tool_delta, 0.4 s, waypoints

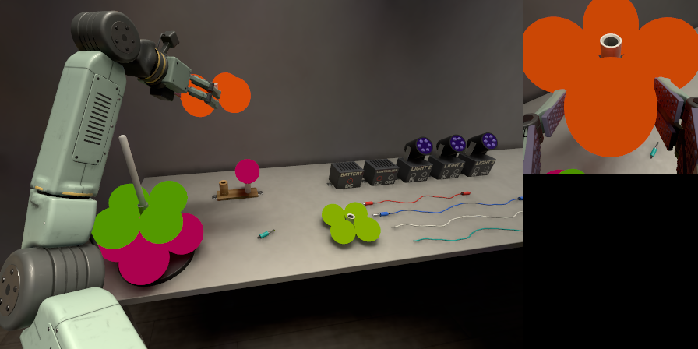R -158 131 617, 32 53 79, 92 0 -38, 84. Base. Head -9 30. Camera 586, 0 50 87, 100 0 0

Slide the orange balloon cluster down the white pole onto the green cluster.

R416446366539499475498 B500500500
